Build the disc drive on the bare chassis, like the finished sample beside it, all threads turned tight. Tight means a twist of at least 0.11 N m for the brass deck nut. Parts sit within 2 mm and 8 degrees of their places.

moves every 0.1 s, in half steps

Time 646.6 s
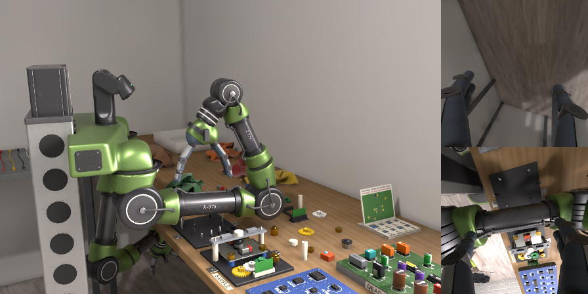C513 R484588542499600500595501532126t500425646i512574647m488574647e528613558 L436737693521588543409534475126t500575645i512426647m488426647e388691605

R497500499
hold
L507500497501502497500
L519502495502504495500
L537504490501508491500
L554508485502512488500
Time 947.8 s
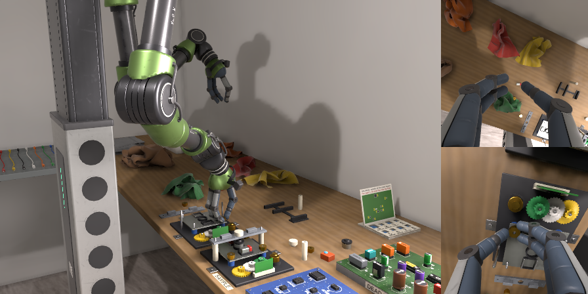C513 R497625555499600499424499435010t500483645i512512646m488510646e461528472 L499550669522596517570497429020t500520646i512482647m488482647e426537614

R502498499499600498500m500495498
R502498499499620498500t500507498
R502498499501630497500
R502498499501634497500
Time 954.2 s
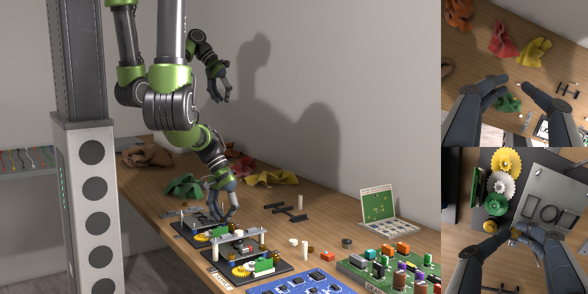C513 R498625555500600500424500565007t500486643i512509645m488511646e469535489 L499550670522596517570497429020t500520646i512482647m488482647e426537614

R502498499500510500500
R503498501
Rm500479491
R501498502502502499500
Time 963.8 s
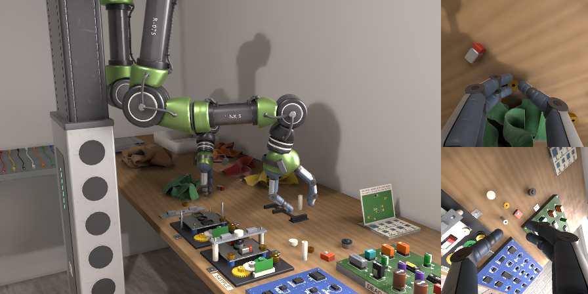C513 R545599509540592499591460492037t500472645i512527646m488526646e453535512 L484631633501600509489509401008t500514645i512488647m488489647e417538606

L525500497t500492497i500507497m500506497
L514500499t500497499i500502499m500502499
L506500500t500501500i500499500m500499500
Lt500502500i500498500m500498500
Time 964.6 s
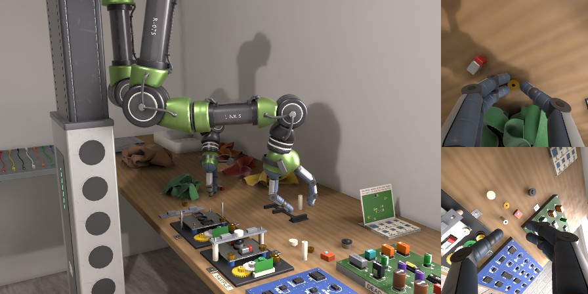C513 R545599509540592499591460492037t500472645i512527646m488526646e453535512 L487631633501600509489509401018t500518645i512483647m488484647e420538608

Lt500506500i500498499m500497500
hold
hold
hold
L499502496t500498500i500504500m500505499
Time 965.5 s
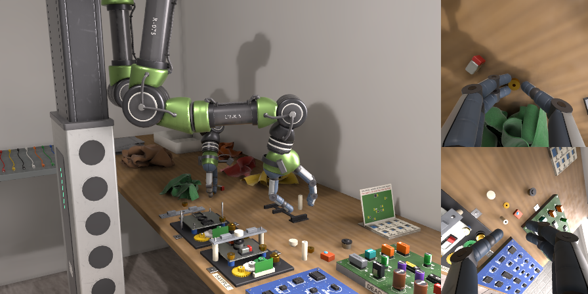C513 R545599509540592499591460492037t500472645i512527646m488526646e453535512 L487631632501600508489508401015t500519646i512487647m488488647e420538608

Lt500495500i500505500m500505500
Lt500495500i500505500m500505500
Lt500499500i500501500m500501500
Lt500496498i500503498m500503498
Lt500493497i500505497m500505497
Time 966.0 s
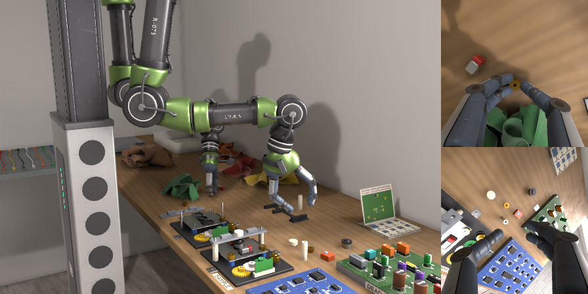C513 R545599509540592499591460492037t500472645i512527646m488526646e453535512 L487631632501600508489508401011t500518646i512489647m488490647e420538608

Lt500491496i500507497m500506497
Lt500492497
L498500501
Lm500506498
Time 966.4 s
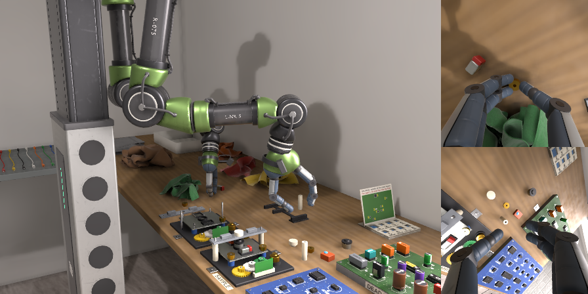C513 R545599509540592499591460492037t500472645i512527646m488526646e453535512 L487631632501600509489509401009t500516645i512490646m488491646e420538608

hold
hold
L497480499
L497458497
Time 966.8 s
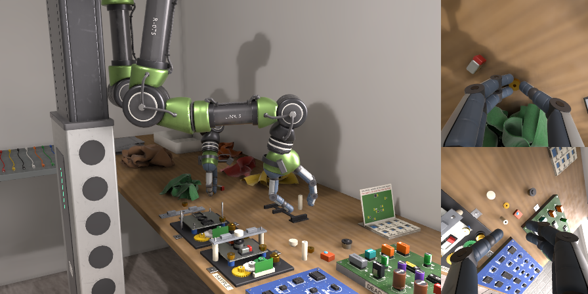C513 R545599509540592499591460492037t500472645i512527646m488526646e453535512 L487630632501600509489509401009t500516645i512490646m488491646e419538608

L490432491500496500500
L482416481500494500500
L464412465500488500500
L449418447500484500500
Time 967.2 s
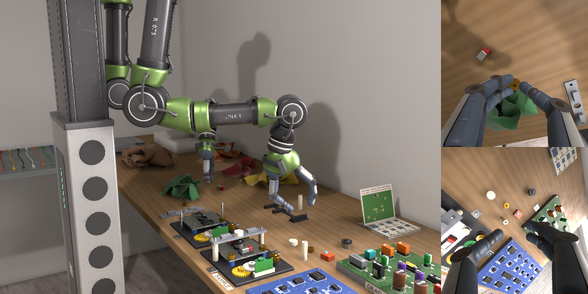C513 R545599509540592499591460492037t500472645i512527646m488526646e453535512 L484617629501600509494509401009t500516645i512490646m488491646e412537604

L428434425500476500500
L410452409500472500500
L397470397500466500500
L393484392500464500500
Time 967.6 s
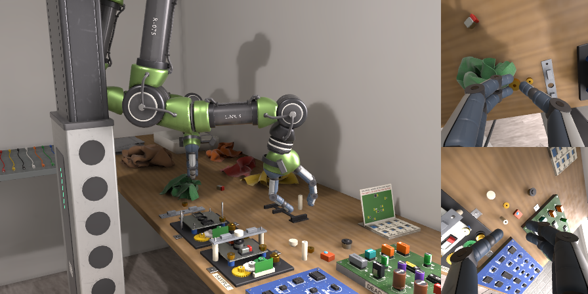C513 R545599509540592499591460492037t500472645i512527646m488526646e453535512 L470609613499600509510509401009t500516645i512490646m488491646e393532598

L399492398500466500500
L411496410500470500500
L426498426499476498500
R500500500 L437500439499480498500
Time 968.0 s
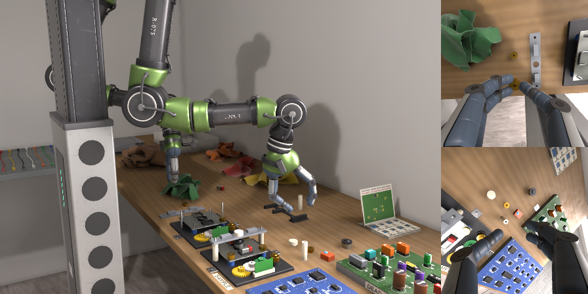C513 R545599509540591499591460492037t500472645i512527646m488526646e453535512 L456608598497599510526510404009t500516645i512490646m488491646e373524605

L452500454499486498500
L465500466497490499500
L479500480498494501500
L489500489498496501500
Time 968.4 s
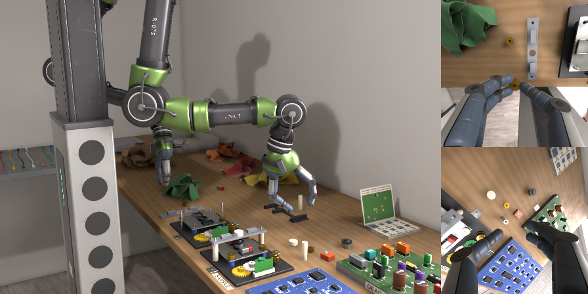C513 R545599509540591499591460492037t500472645i512527646m488526646e453535513 L450608593497600509532510406009t500516645i512490646m488491646e367520618

hold
hold
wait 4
L502502499
hold
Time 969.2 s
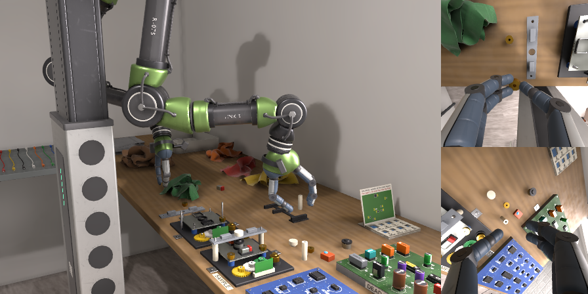C513 R545599509540591499591460492037t500472645i512527646m488526646e453535513 L450609593497600509532509406009t500516645i512490646m488491646e367520618

hold
hold
B500499500
B500493500
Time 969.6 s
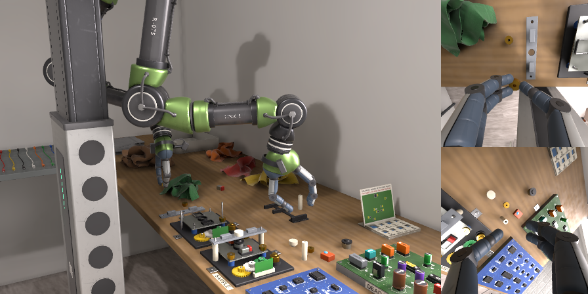C513 R545599509540591499591460492037t500472645i512527646m488526646e453535512 L450609593497600509532509406009t500516645i512490646m488491646e367520618

B500482500
B500468500
B500457500
L506498487503500501500 B501448501
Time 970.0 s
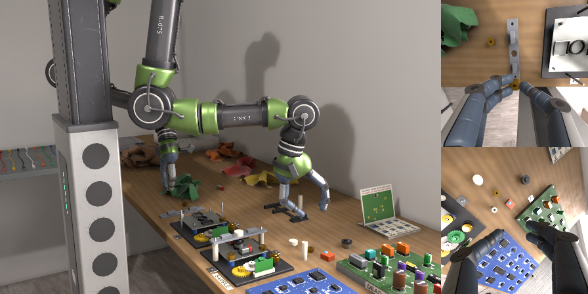C513 R552599496541591499591459492037t500472645i512527646m488526646e459535502 L457609580497600508532509406009t500516645i512490646m488491646e374520608

B501443501
B501441500
B500443500
B500448500
